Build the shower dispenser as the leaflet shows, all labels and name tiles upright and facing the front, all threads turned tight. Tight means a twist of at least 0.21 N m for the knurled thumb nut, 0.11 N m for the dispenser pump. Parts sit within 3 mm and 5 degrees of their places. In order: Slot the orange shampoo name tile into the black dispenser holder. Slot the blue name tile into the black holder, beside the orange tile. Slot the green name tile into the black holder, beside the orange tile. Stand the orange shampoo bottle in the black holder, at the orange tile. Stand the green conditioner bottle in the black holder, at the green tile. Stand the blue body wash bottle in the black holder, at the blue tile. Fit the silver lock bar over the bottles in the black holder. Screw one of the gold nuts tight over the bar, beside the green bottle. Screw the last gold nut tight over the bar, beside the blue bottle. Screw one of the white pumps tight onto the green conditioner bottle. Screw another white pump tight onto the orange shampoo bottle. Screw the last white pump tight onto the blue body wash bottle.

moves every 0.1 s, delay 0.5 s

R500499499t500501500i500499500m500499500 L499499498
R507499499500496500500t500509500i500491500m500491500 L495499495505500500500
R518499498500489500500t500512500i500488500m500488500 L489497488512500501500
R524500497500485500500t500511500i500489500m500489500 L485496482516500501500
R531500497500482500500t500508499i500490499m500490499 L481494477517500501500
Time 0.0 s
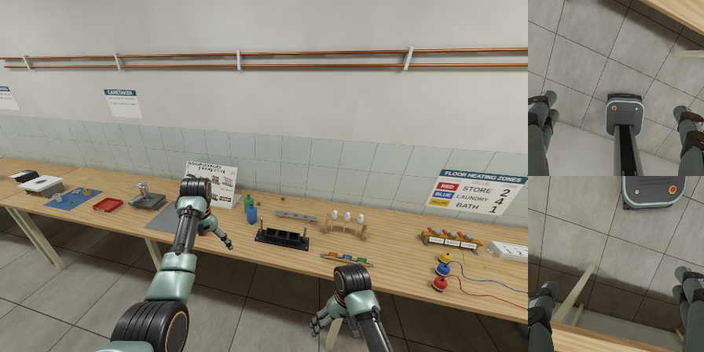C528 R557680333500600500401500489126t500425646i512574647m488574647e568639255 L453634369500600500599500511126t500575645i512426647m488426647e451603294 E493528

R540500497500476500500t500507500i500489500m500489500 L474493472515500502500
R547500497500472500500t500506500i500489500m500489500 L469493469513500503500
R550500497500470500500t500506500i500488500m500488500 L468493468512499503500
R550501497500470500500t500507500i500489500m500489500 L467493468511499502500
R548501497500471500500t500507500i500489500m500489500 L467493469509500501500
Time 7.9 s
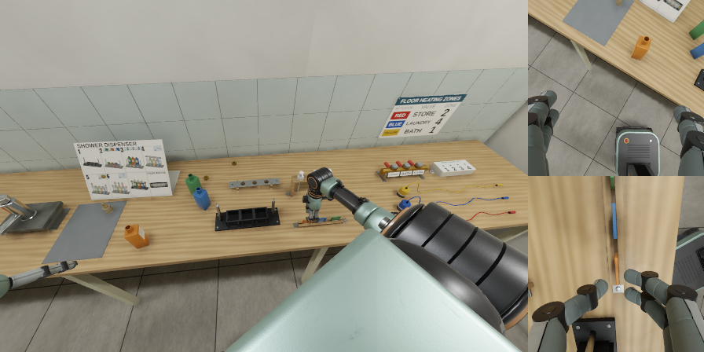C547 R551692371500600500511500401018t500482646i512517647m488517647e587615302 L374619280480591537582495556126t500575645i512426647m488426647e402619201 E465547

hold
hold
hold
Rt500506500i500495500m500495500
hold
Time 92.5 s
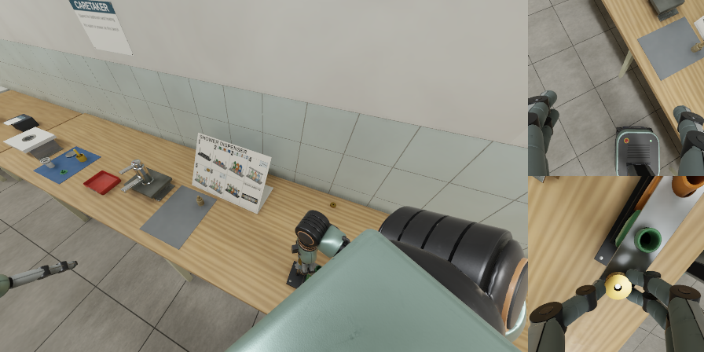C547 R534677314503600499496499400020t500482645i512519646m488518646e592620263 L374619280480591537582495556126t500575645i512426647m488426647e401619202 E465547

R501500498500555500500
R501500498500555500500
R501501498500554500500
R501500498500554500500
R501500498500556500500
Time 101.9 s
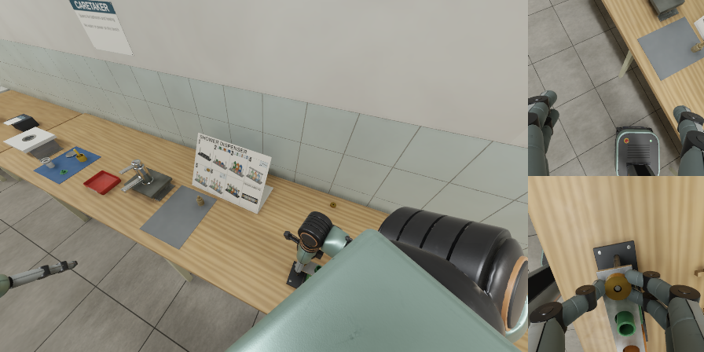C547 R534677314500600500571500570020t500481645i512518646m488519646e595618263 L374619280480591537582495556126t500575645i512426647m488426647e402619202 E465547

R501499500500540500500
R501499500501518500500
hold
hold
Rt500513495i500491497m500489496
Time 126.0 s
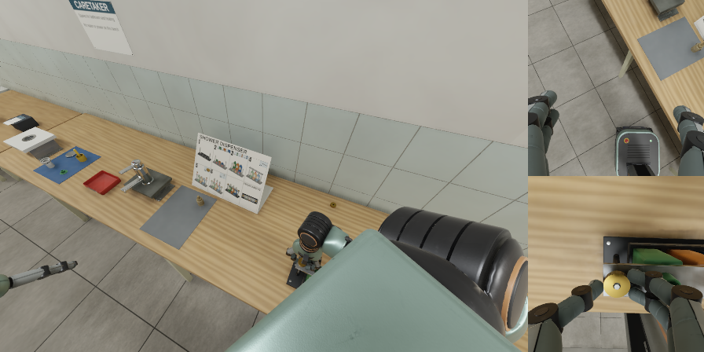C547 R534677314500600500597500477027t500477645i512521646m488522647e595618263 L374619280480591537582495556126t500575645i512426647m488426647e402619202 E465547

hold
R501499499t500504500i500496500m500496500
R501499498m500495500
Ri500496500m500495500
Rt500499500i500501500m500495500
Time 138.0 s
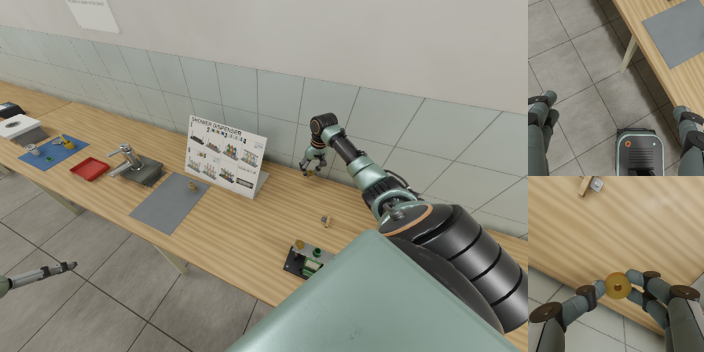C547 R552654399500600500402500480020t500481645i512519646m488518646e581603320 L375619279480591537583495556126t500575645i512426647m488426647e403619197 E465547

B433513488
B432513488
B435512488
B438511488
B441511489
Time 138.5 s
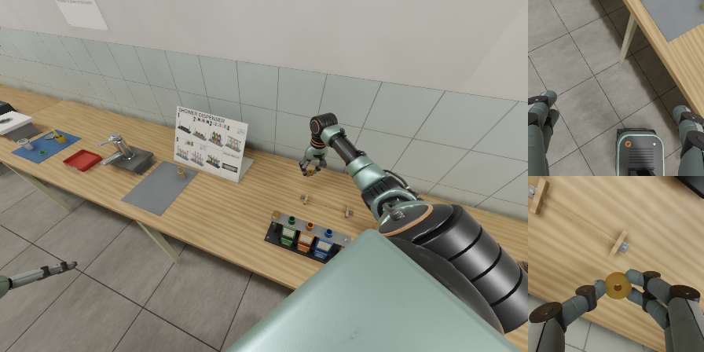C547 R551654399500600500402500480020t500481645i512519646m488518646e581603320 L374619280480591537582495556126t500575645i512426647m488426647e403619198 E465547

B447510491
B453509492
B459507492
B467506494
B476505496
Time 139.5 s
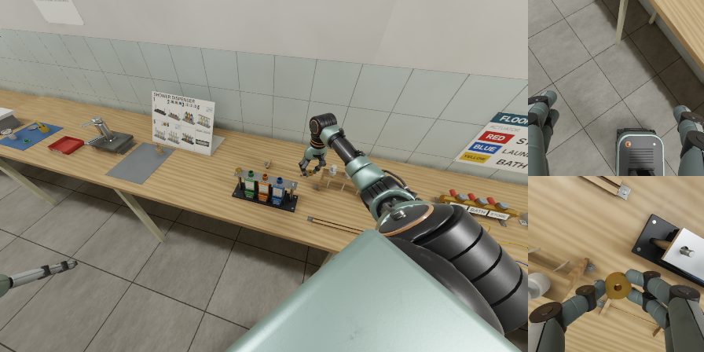C547 R551654400500600501402500480020t500481645i512519646m488518646e578603325 L374619280480591538582495556126t500575645i512426647m488426647e401619202 E465547

hold
hold
hold
hold
hold
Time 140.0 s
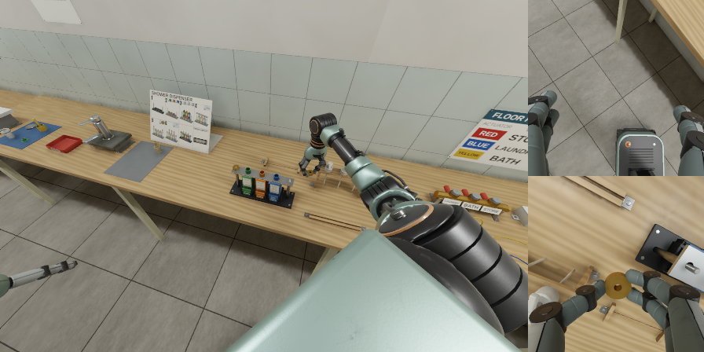C547 R551654399500600500402500480020t500481645i512518646m488518646e579603324 L374619280480591537582495556126t500575645i512426647m488426647e402619200 E465547

hold
R493491496500482500500
R485484494500464500500
R481483493500458500500
R480485493499457500500
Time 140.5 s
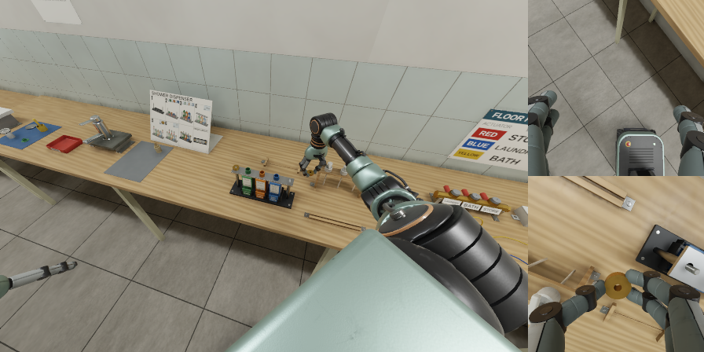C547 R551654400500600500402500480020t500481645i512518646m488518646e579603325 L374619280480591537582495556126t500575645i512426647m488426647e401619201 E465547

R478489493499455500500
R477495492500455500500
R477500492500457500500
R478504492499456500500
R479506493499458500500
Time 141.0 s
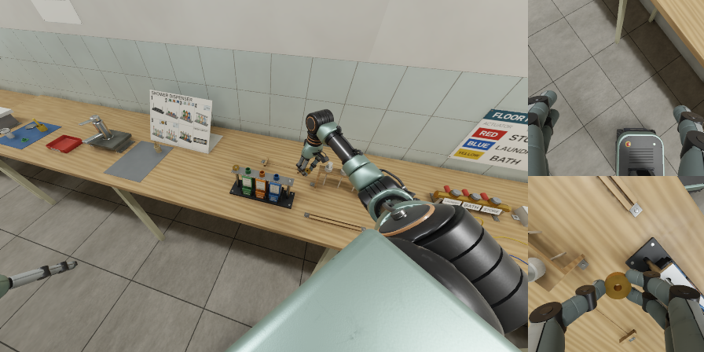C547 R544648398500600500430499429020t500481645i512518646m488518646e575604326 L374619280480591537582495556126t500575645i512426647m488426647e401619201 E465547

R481507493500463500500
R489504495500478500500
R496501497500492500500
hold
R501499499
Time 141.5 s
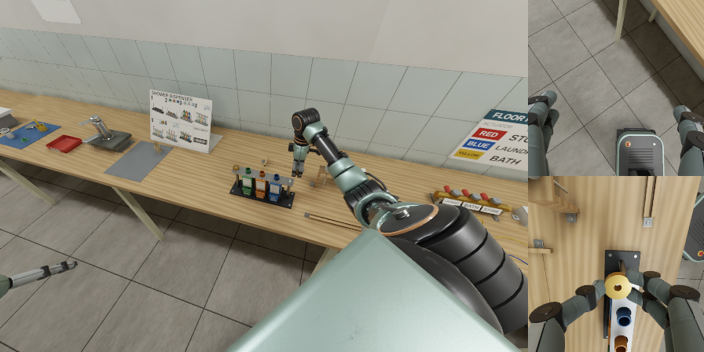C547 R532648394500600498497498400020t500481645i512518646m488518646e565609325 L374619280480591537582495556126t500575645i512426647m488426647e402619201 E465547

hold
hold
R501499499
hold
hold
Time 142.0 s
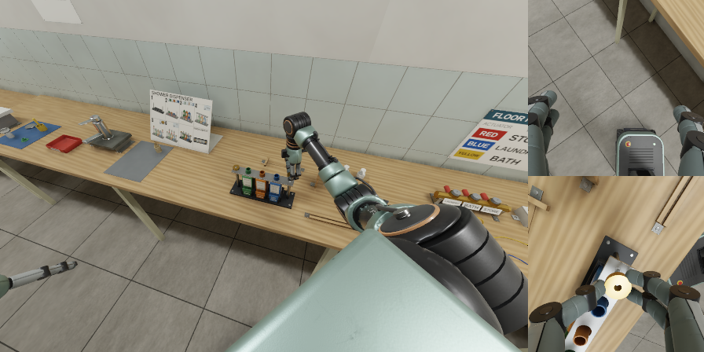C547 R528650393501600499525498403020t500481645i512518646m488518646e563610325 L374619280480591537582495556126t500575645i512426647m488426647e402619201 E465547

hold
R500503498
R500507498
R500509498
R500509499
R500508499
R500506499
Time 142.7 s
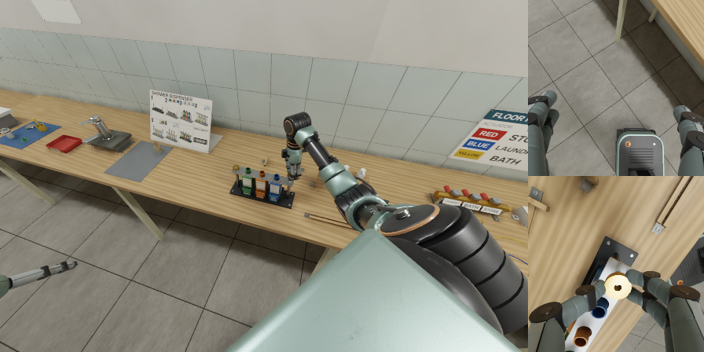C547 R528651393501600499524498403020t500481645i512518646m488518646e563610324 L374619280480591537582495556126t500575645i512426647m488426647e402619201 E465547

R500503499500499499500
hold
R500500499500500500500
hold
R501500499500504500500
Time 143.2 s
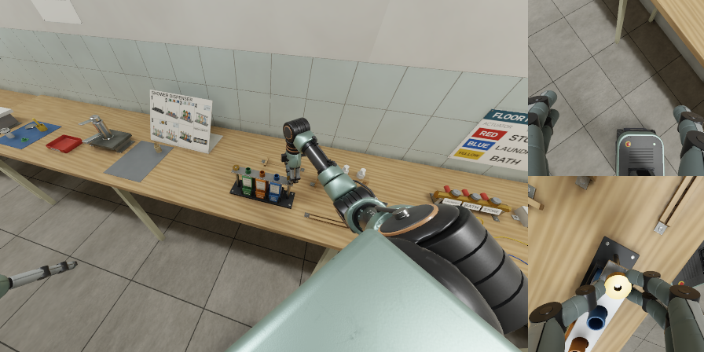C547 R528656393501600498524498403020t500481645i512518646m488518646e562612323 L374619280480591537582495556126t500575645i512426647m488426647e402619201 E465547

R501500499500524500500
R501500499500545500500
R502500499500554500500
R502500499500557500500
R502500499500558500500
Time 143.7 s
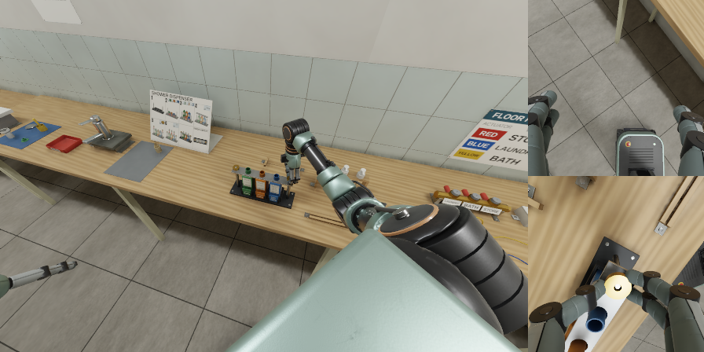C547 R528656393501600498523498403020t500481645i512518646m488518646e562612324 L374619280480591537582495556126t500575645i512426647m488426647e402619201 E465547

R501500498500557500500
R501500498500556500500
R501500498500556500500
R501500498500557500500
R501500498500557500500
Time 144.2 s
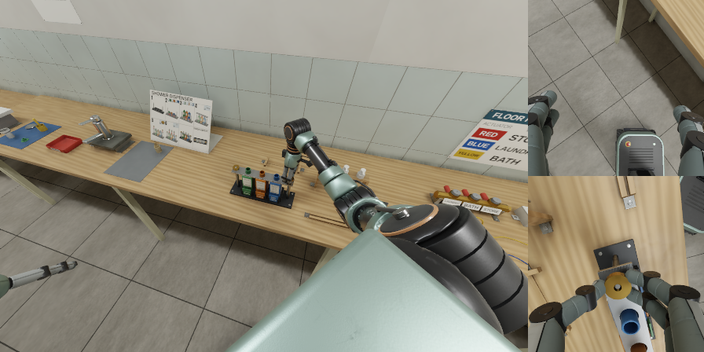C547 R529656393499600498425498433020t500481645i512518646m488518646e563611324 L374619280480591537582495556126t500575645i512426647m488426647e402619201 E465547

R500500498500558500500
R500500498500557500500
R500500498500557500500
R500500498500557500500
R500500498500556500500
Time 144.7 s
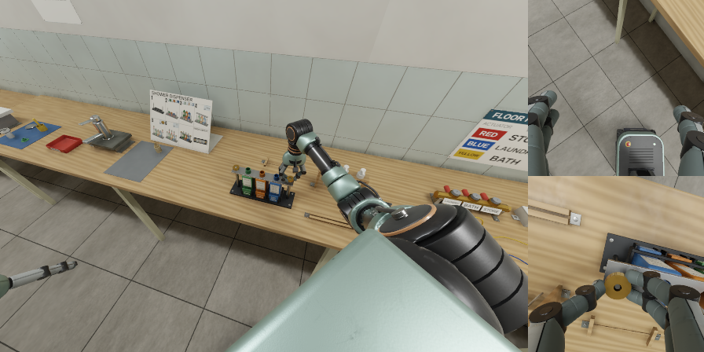C547 R529656393498600499403498522020t500481645i512518646m488518646e565612323 L374619280480591537582495556126t500575645i512426647m488426647e402619201 E465547

R500500498500557500500
R499500499500556500500
R499500499500557500500
R499500499500557500500
R499500499500556500500
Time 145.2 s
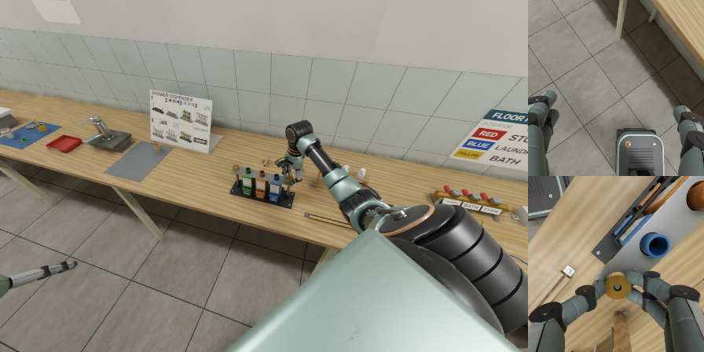C547 R529656392499600502482498598020t500481645i512518646m488518646e566612322 L374619280480591537582495556126t500575645i512426647m488426647e402619201 E465547

R499500500500557500500
R500500500500556500500
R500500500500557500500
R500500500500558500500
R500500500500558500500
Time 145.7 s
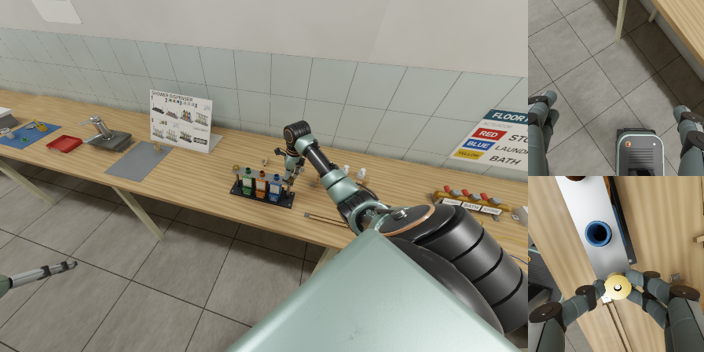C547 R528656392501600502571498571020t500481645i512518646m488518646e564613322 L374619280480591537582495556126t500575645i512426647m488426647e402619201 E465547

R501500500500557500500
R501500500501556500500
R501500500501540500500
R501500499500518500500
hold
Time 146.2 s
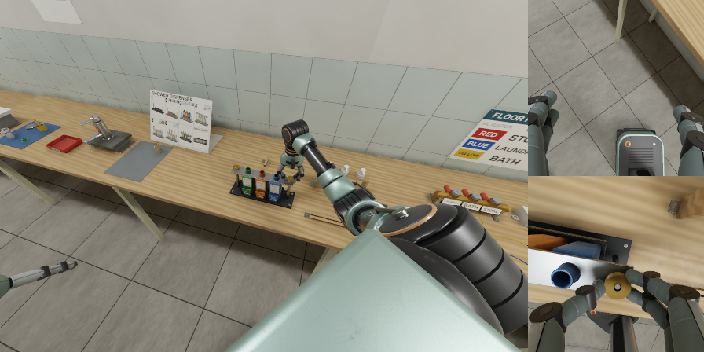C547 R528656392502600500596498473020t500481645i512518646m488518646e562613323 L374619280480591537582495556126t500575645i512426647m488426647e402619201 E465547

hold
Rt500517493i500485494m500485494
Rt500508498i500493498m500493498
Rt500499500i500501500m500501500
R500500499500495500500t500498500i500502500m500502500
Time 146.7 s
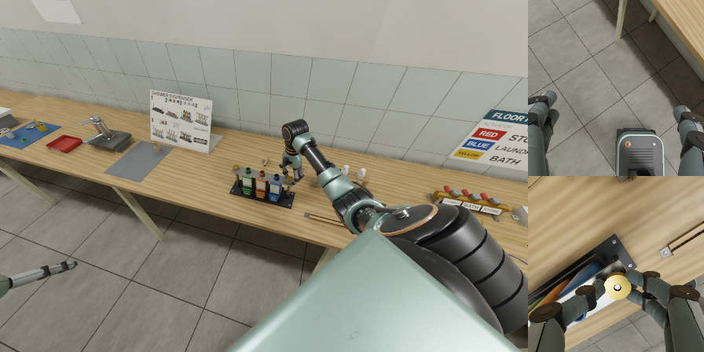C547 R528656393502600499566498425020t500481645i512518646m488518646e562612323 L374619280480591537582495556126t500575645i512426647m488426647e402619201 E465547

R500500499500476500500t500498499i500503500m500503500
R500500499500455501500t500498500i500503500m500503500
R500499498500445501500
R501498498501442500500t500499500
R501498498501444500500m500501500
R501499498500443500500t500499500m500501500
R501499498499443500500i500501500m500501500
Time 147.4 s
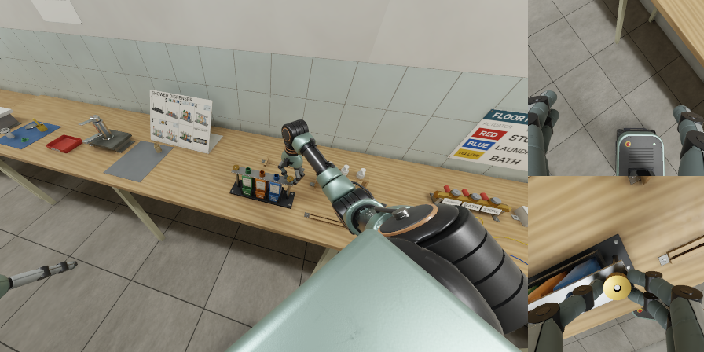C547 R528657392502600499587498451026t500478645i512521646m488521646e562613323 L374619280480591537582495556126t500575645i512426647m488426647e402619201 E465547

R501499499500443500500
R501498499500443501500t500499500
R502498499500443500500
R502499498500443500500
R501499499500442500500
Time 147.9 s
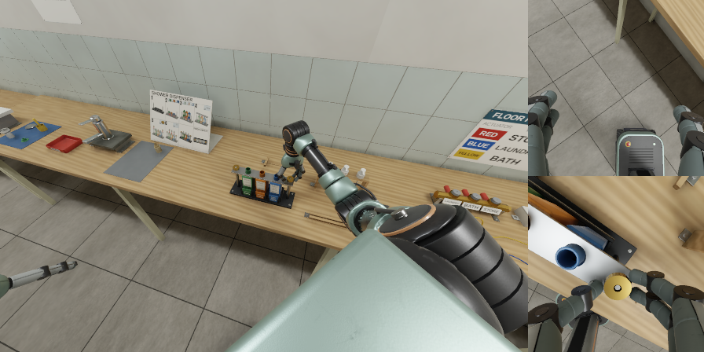C547 R528657392501600501578498562029t500477645i512523646m488523647e564613322 L374619280480591537582495556126t500575645i512426647m488426647e402619201 E465547

R501499499500444500500
R501499500500444500500
R501499500500443499500
R501498499500444499500
R501498499500443500500
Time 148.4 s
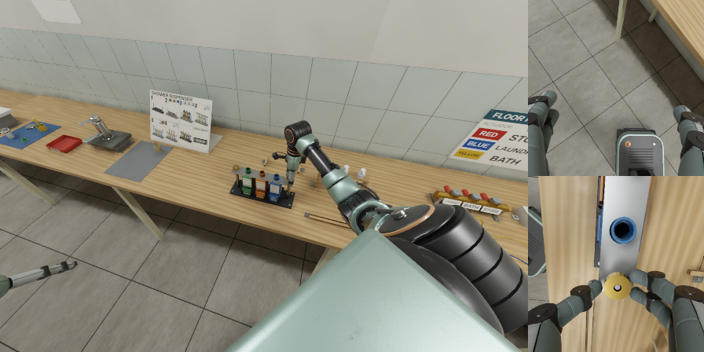C547 R529656392499600501482498598030t500476645i512523646m488523647e565612322 L374619280480591537582495556126t500575645i512426647m488426647e402619201 E465547

R501498500500443500500
R500499500500444500500
R499499500500443500500
R500499500501442500500
R500499499501442500500
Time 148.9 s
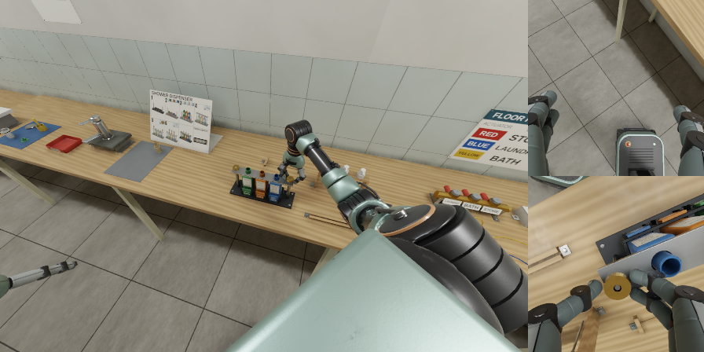C547 R529656392499600500405499532030t500476645i512523646m488523647e565612322 L374619280480591537582495556126t500575645i512426647m488426647e402619201 E465547

R500499499501442499500
R500498499500443499500
R500498499500443500500
R499499499500443500500
R500499498500444500500
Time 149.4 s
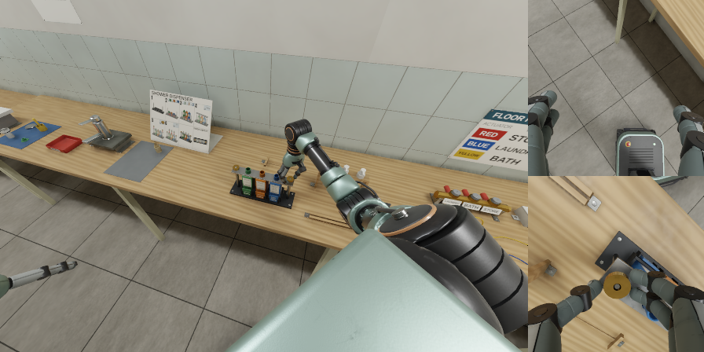C547 R529656393499600500420499441030t500476645i512523646m488523647e565612323 L374619280480591537582495556126t500575645i512426647m488426647e402619201 E465547

R500499498500459500500
R500499499501483500500
R500499499
hold
Rt500501500i500499500m500498500
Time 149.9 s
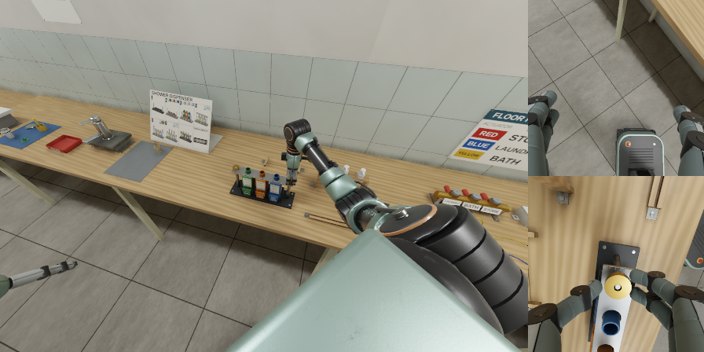C547 R528656393500600500513500401030t500476645i512523646m488523647e564612323 L374619280480591537582495556126t500575645i512426647m488426647e402619201 E465547

Rt500504500i500496500m500495500
R501499499
Rt500504500i500496500m500495500
Rt500504501i500496501m500499500
Rt500499500i500496500
Rt500502499i500499499m500497499
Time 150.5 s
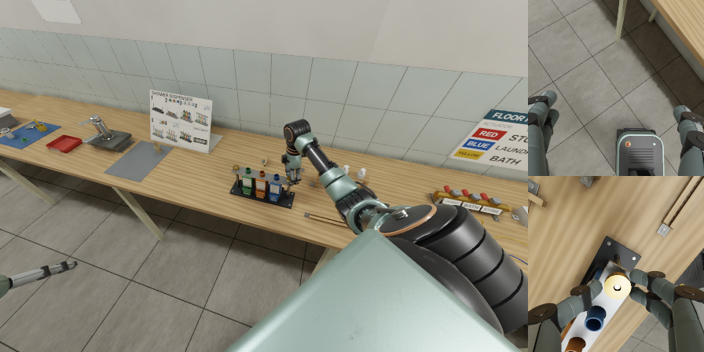C547 R528656393500600500528500404028t500477645i512522646m488522647e564612322 L374619280480591537582495556126t500575645i512426647m488426647e402619201 E465547

R501499499500517500500t500510496i500493497m500490497
R501499499500540500500t500516494i500489496m500486496
R501499499500553500500i500490497m500487496
R501499499500556500500i500490497
R501499499500558500500t500515494i500489496m500487495
R501499498500557500500
R501499498500556500500t500516494m500486495
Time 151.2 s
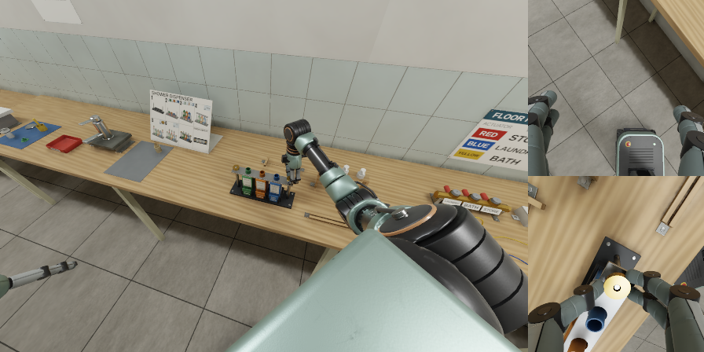C547 R529656393500600500509500400022t500480645i512518646m488519647e564612323 L374619280480591537582495556126t500575645i512426647m488426647e402619201 E465547

R501499498500557500500i500488496
R501499498500556500500t500519492i500487495m500484494
R501499498500557500500i500486495
R500499498500556500500t500520492m500483494
R500499499500556500500
